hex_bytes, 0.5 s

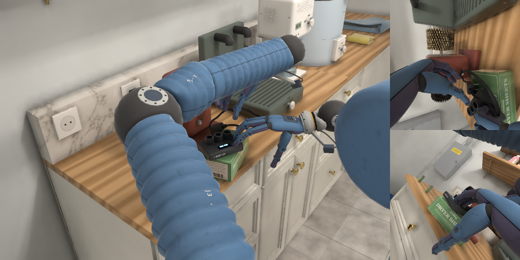R 144 579 820, -62 78 1, -78 -62 2, 116, tips 15 -27 139, 23 111 142, 6 111 142, -10 112 137. L 78 485 909, -52 80 -29, 46 -2 -89, 52, tips 15 -8 144, 24 -75 142, 6 -75 142, -11 -76 137. Camera 636, -3 52 86, 100 5 0

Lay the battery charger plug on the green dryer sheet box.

8007FF7FF8008008000008008008008048008067ED7FD7F58008008007DC8197AA8008008008D28008008007F2802800800800800800800800
